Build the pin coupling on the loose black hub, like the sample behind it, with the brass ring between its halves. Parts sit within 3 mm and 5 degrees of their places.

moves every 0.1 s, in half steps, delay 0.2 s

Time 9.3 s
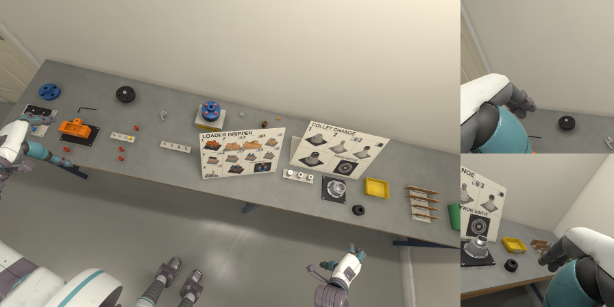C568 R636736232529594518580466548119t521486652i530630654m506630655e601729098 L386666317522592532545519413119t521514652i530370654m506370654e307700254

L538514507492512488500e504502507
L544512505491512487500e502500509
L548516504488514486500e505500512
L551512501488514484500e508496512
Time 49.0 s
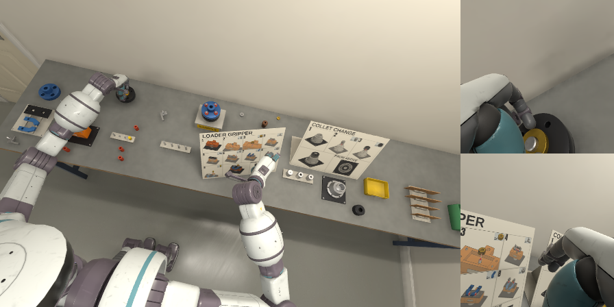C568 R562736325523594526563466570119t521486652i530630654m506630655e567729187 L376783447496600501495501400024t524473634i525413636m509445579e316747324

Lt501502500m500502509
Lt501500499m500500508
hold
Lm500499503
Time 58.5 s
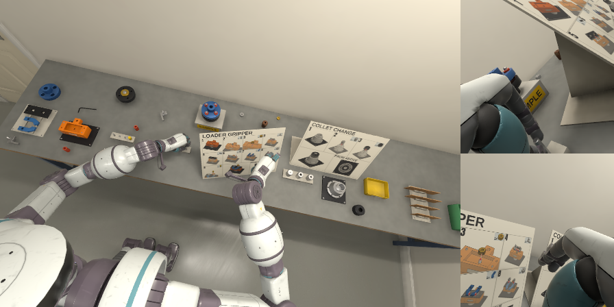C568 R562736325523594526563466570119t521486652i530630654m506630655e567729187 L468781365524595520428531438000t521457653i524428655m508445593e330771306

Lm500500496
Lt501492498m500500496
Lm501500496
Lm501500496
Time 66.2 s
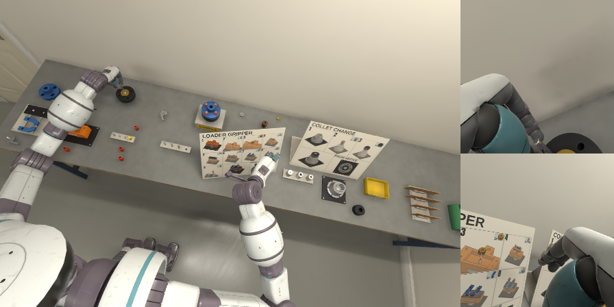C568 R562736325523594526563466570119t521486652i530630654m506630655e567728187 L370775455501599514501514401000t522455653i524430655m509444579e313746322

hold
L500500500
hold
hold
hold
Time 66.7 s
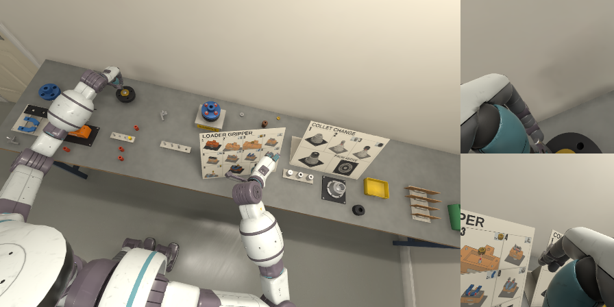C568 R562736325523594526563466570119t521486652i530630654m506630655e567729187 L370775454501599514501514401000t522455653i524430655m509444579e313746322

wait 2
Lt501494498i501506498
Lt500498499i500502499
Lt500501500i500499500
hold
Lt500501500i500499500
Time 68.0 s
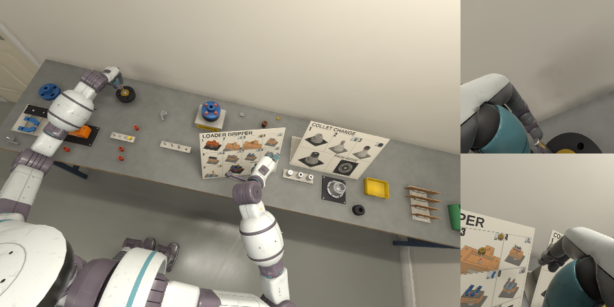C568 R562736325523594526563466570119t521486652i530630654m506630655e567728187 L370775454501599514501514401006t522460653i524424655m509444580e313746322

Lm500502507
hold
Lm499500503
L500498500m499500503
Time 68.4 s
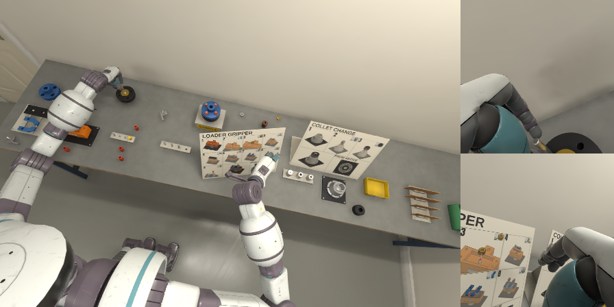C568 R562736325523594526563466570119t521486652i530630654m506630655e567728187 L370775454501599514501514401008t522462653i523422655m509446590e313746322

L500494500
L500490500
L500482500
L500472500
L500458500
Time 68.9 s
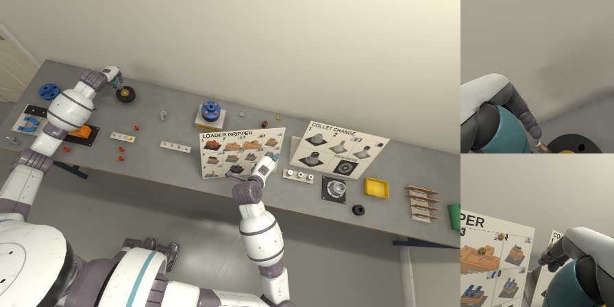C568 R562736325523594526563466570119t521486652i530630654m506630655e567728187 L370774454501599514501514401008t522462653i523422655m508446593e312746322

L500452500
L500454500
L500464500
L500478500
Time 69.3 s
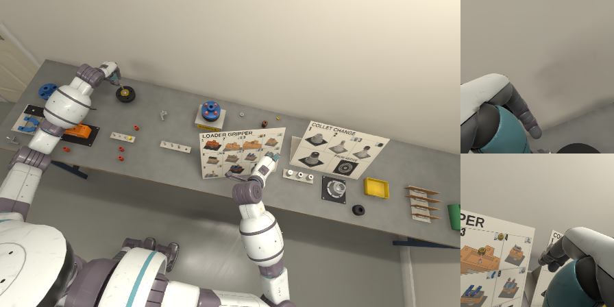C568 R562736325523594526563466570119t521486652i530630654m506630655e567728187 L370765454501599514501514401008t522462653i523422655m508446593e312744324

hold
hold
hold
hold
L510500492500502500500t500503500i500497500
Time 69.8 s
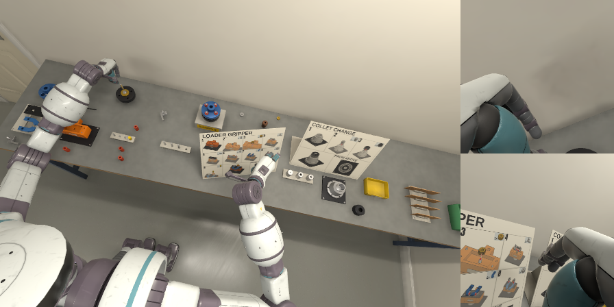C568 R562736325523594526563466570119t521486652i530630654m506630655e567729187 L370761454501599514501514401008t522462653i523422655m508446593e312742325

L521498481502504500500
L536498464506508501500
L547496452508512500500
L558496440513516499500e479524470
L566496432517518498500e476528465
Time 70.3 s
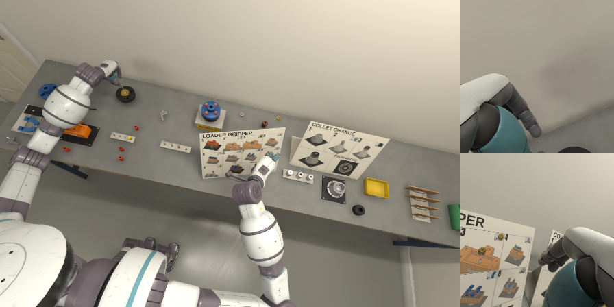C568 R562736325523594526563466570119t521486652i530630654m506630655e567728187 L374761451500599516498516401012t522465653i524420655m508446593e311744323

L573498423517518498500
L578498418515520498500
L580496419511520499500
L581498421504522499500
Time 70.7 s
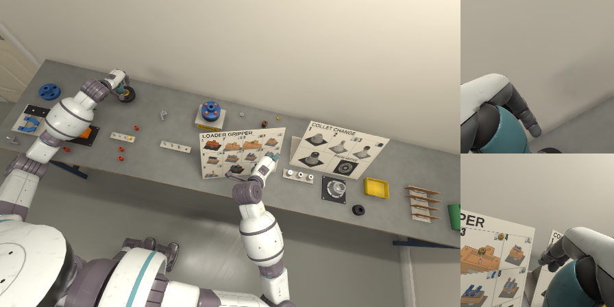C568 R562736325523594526563466570119t521486652i530630654m506630655e567729187 L387760437504596527486527405012t522465653i524419655m508446593e307750316

L581500421500522498500
L581498421499520498500e508510494
L579500421498520500500
L579500423500522500500
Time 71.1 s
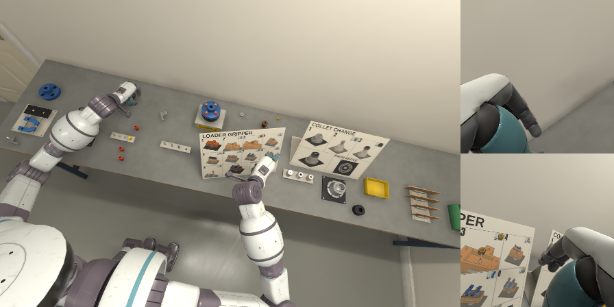C568 R562736325523594526563466570119t521486652i530630654m506630655e567729187 L404759421509595531473533410012t522465653i524419655m508446593e307755311

L581506421498522500500
L581506421499520498500
L579510423498520500500
L579516423498522500500e523516497
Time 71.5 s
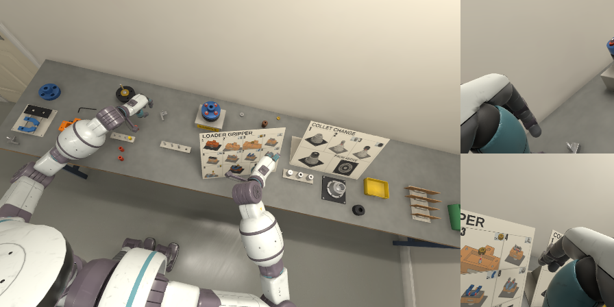C568 R562736325523594526563466570119t521486652i530630654m506630655e567728187 L419759406513594530461533414012t522465653i524419655m508446593e310758310

L579518423498522500500e527516498
L579522423498520501500e532516497
L578528425496520501500e536518496
L574534428496520501500
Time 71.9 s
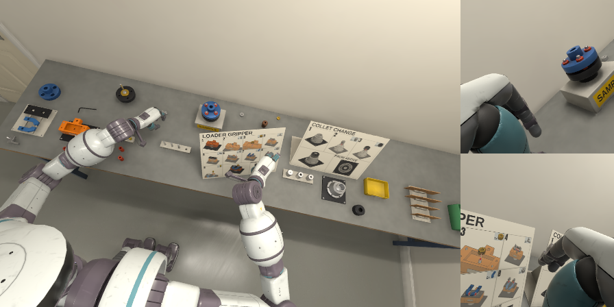C568 R562736325523594526563466570119t521486652i530630654m506630655e567728187 L436761390517595528449533420012t522465653i524419655m508446593e316762309

L565544436496520501500
L552548447498518500500
L535552465500512498500
L520554478500508498500
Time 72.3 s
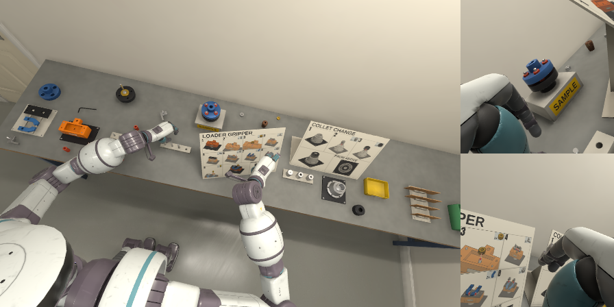C568 R562736325523594526563466570119t521486652i530630654m506630655e567728187 L453769372520595522437530429012t522465653i524419655m508446593e323767308

L508540492
L501528496
L500514500
L500506500
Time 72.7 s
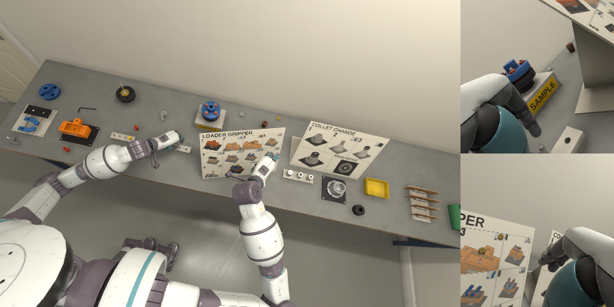C568 R562736325523594526563466570119t521486652i530630654m506630655e567728187 L459779367522595521432530433012t522465653i524419655m508446593e324771304

hold
hold
L498500500t500497500i500503500
Lt500496500i500504500
Li500504500
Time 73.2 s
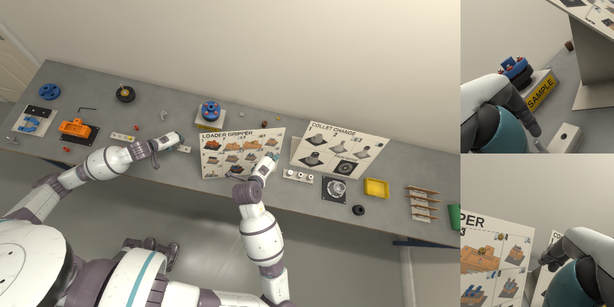C568 R562736325523594526563466570119t521486652i530630654m506630655e567728187 L459781367522595521432531433012t522465653i524419655m508446593e324771303

Lt499497500i500504500
Lt499497500i500504500
Lt500497500i501504500
Lt500497500i500505500
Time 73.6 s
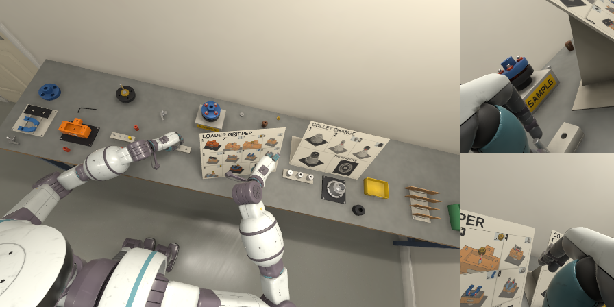C568 R562736325523594526563466570119t521486652i530630654m506630655e567728187 L458781367522595521432531433005t521461653i524424655m508446593e324771303

Lt500497500i500504500
Lt500497500i500505500
Lt500499500i500502499
L500502500t501496499i501505498m501500498
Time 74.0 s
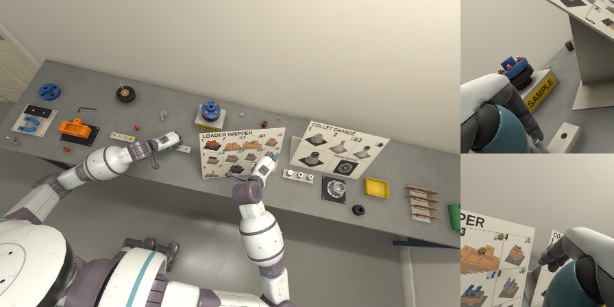C568 R562736325523594526563466570119t521486652i530630654m506630655e567728187 L458781367522595521432531433000t521458653i524429655m508446593e324771303

Lt501493498i501508497m501501496
Lt501492497
Lt501492497i501509497m500500496
Lt501492498m500500496
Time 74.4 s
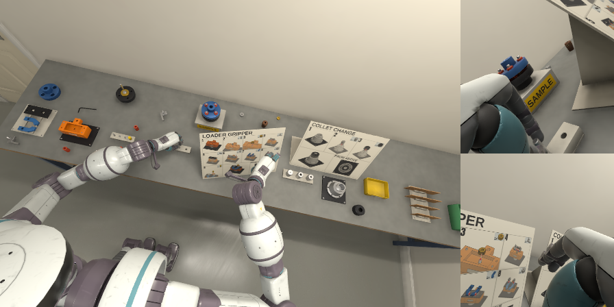C568 R562736325523594526563466570119t521486652i530630654m506630655e567728187 L458781367522595521432531433000t521457653i524430655m509446591e324771303

Lm500500496
Li501508498m500500496
hold
L500494502m500500496
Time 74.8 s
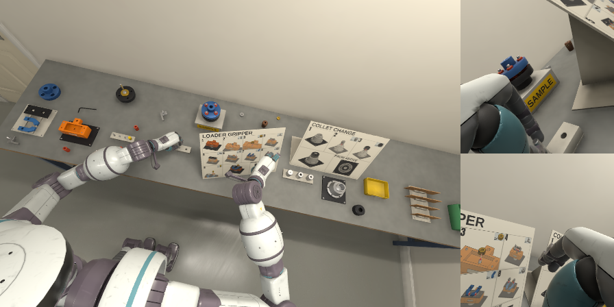C568 R562736325523594526563466570119t521486652i530630654m506630655e567728187 L458781367522595521432531433000t521457653i524431654m509446585e324771303

L500486502
L500470500m500499497
L500456500
L500440500e507478531
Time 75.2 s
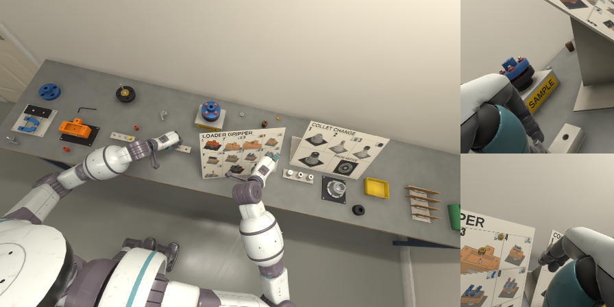C568 R562736325523594526563466570119t521486652i530630654m506630655e567728187 L458779367522595521432530433000t521457653i524431655m509446581e324771303

L500430500t502491497m500499498e509474537
L502430500e512476534
L502442500
L500462500
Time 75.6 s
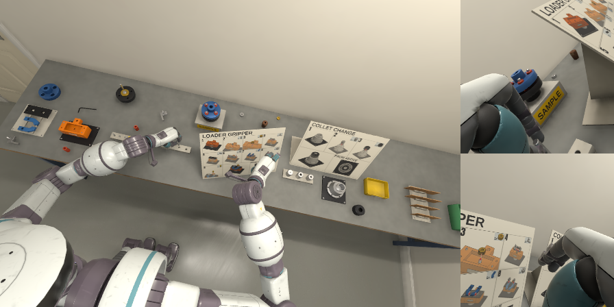C568 R562736325523594526563466570119t521486652i530630654m506630655e567729187 L458768367522595521432531433000t521457653i525431655m509445579e325767308

L500484500
hold
hold
L492498508500498502500
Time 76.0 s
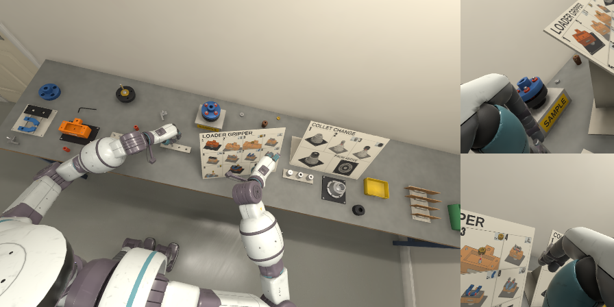C568 R562736325523594526563466570119t521486652i530630654m506630655e567728187 L458760367522595521432531433000t521457653i525431655m509444578e326764312

L483492518500496502500
L471486532500492500500
L460484544500490500500
L449482555500488500500
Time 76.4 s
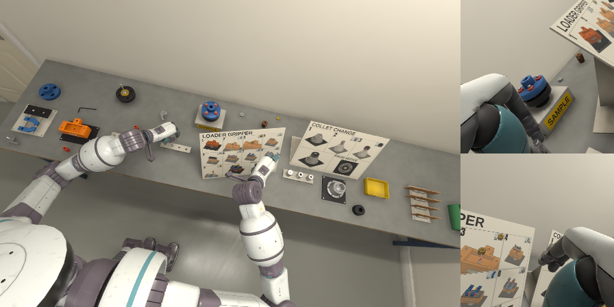C568 R562736325523594526563466570119t521486652i530630654m506630655e567728187 L456759369521595522433530432000t521457653i525431655m509444578e326764313

L443478562502486499500
L438476569504484499500
L432478574504482499500e466478506
L431480578502482499500e468476506
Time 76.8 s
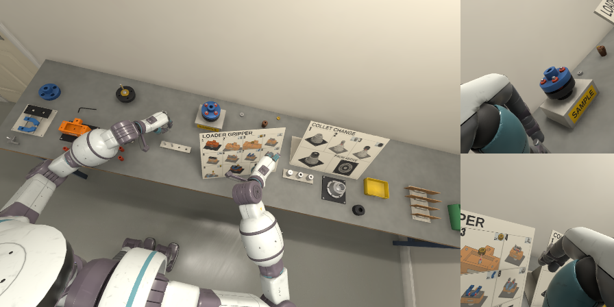C568 R562736325523594526563466570119t521486652i530630654m506630655e567729187 L445755381520595524440531426000t521457653i525431655m509444578e321761314

L429484577500482500500e471478507
L431488578500482500500e478480507
L431492578500482500500
L431494578502482500500
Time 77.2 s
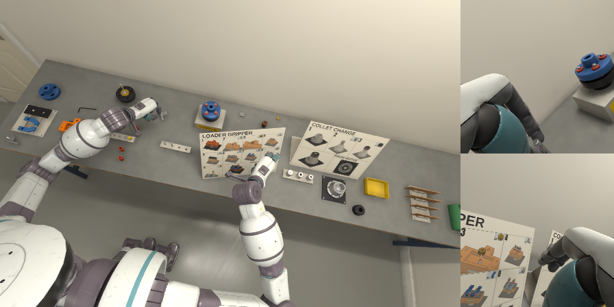C568 R562736325523594526563466570119t521486652i530630654m506630655e567729187 L431751397517595527450532419000t521457653i525431655m509444578e315756315

L429496577501482502500
L429500579500482502500
L429500579500482500500
L431504578500482500500
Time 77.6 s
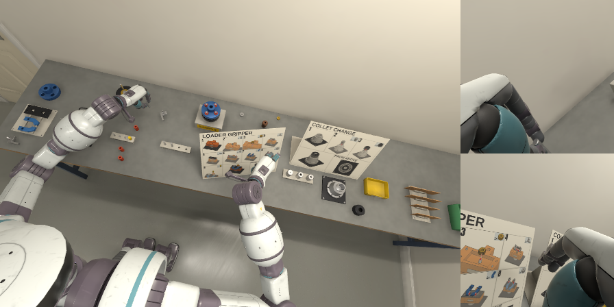C568 R562736325523594526563466570119t521486652i530630654m506630655e567729187 L416750414513595529460531414000t521457653i525431655m509444578e311753316

L431506578500482502500e493482513
L431506580497480503500e498476518
L431508580495480505500
L433514578491482504500
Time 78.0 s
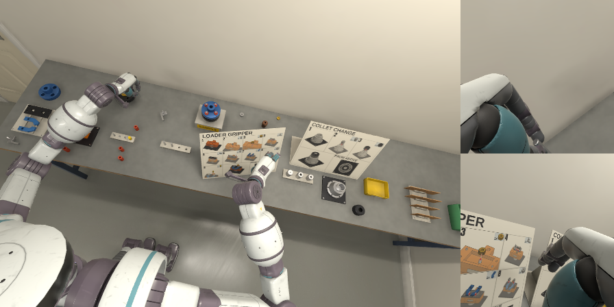C568 R562736325523594526563466570119t521486652i530630654m506630655e567729187 L401751431508595529472530409000t521457653i525431655m509444578e309749318

L436522577488482505500
L445536565491484504500
L459548550493486502500
L475556527
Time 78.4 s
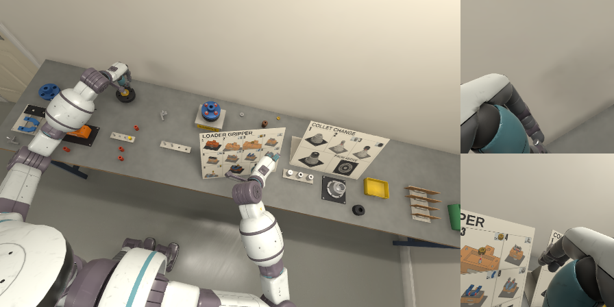C568 R562736325523594526563466570119t521486652i530630654m506630655e567728187 L389754445503597523482523404000t521457653i525431655m509444578e311744323

L491550510501496502500
L498540500
L502528499
L500514500
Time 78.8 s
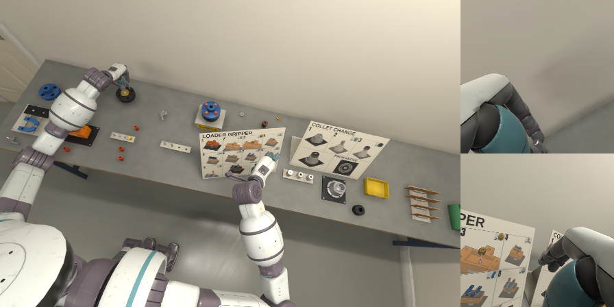C568 R562736325523594526563466570119t521486652i530630654m506630655e567728187 L382764452501598519488519403000t521457653i525431655m509444578e314745324

hold
L500502500
hold
hold
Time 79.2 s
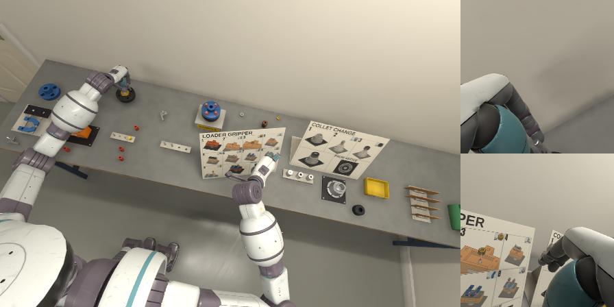C568 R562736325523594526563466570119t521486652i530630654m506630655e567728187 L382768452500598520488520403000t521457653i525431655m509444578e314747323

hold
L500500498499500498500
L500506498499502496500
L500508498499502496500
L500508498
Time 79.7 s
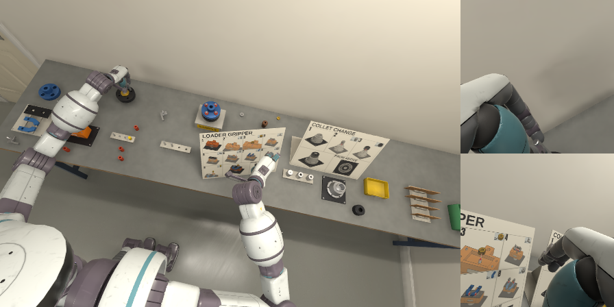C568 R562736325523594526563466570119t521486652i530630654m506630655e567728187 L383768451501598520488520403000t521457653i525431655m509444578e314747323

L500504500t503491498
L500504500
L500504500
L500504500
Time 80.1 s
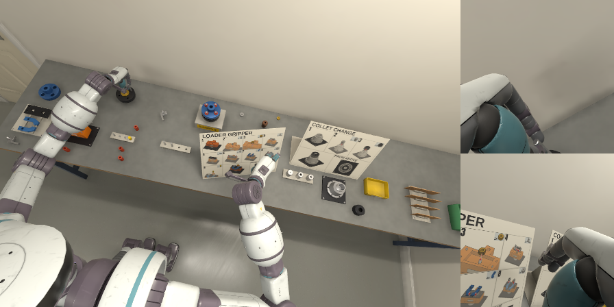C568 R562736325523594526563466570119t521486652i530630654m506630655e567728187 L383770451503598520488520403000t521457653i525431655m509444578e314747322

L500504500
L500504500
L500504498
L500506498
